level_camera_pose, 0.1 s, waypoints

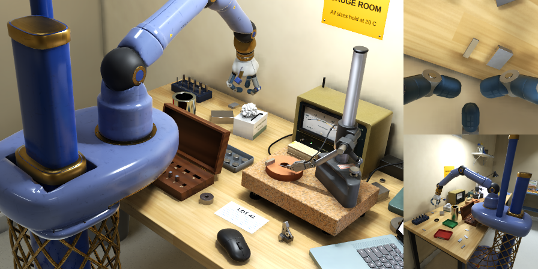R 181 861 1885, 9 96 27, -67 -14 73, 22, tips 0 -19 133, 16 9 132, -16 9 133. Base. Camera 942, 2 48 87, 100 -3 0
R545715721509596527433486573022t500500500i500500500m500500500 B500500500

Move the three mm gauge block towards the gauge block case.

R546722723511594533433482572022i499500500
